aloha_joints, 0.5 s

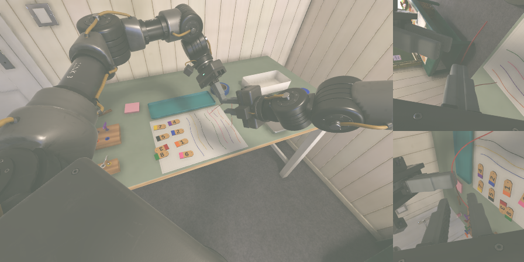R joints 110 3 -118 101 -6 -13 -154, 526 188 241, 27 83 -50, -16 -47 -87, 24. L joints 100 41 -98 75 -70 55 118, 562 220 230, -24 -73 -64, 20 61 -77, 0. Torso joints 655. Camera 117 43 588, 56 36 -74, 54 -84 0
[1.747, 0.710, -1.704, 1.313, -1.217, 0.953, 2.062, 0.00, 1.917, 0.055, -2.061, 1.763, -0.106, -0.226, -2.695, 0.22, 0.655]

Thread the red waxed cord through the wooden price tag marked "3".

[1.746, 0.709, -1.702, 1.314, -1.216, 0.952, 2.064, 0.00, 1.913, -0.054, -2.091, 1.735, -0.137, -0.424, -2.762, 0.22, 0.655]
